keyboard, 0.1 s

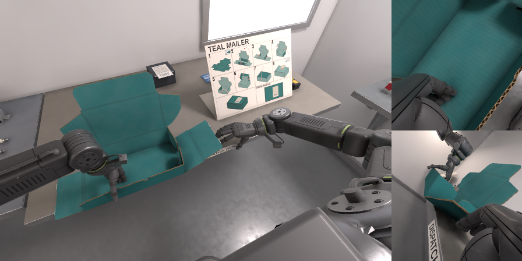R 120 547 407, -51 86 -5, -85 -52 -8, 81, tips 13 -11 103, 18 85 105, 3 89 105, -11 90 102, -24 88 86. L -233 530 229, 14 85 -50, 16 -52 -84, 81, tips 13 7 103, 18 -89 104, 3 -88 105, -10 -90 102, -23 -87 86. Base. Camera 570, 0 75 66, 100 0 0

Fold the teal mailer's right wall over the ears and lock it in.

R> a9 r14 s2 q1 thumb 0 1 0 middle 1 -1 0 ring 0 -1 0
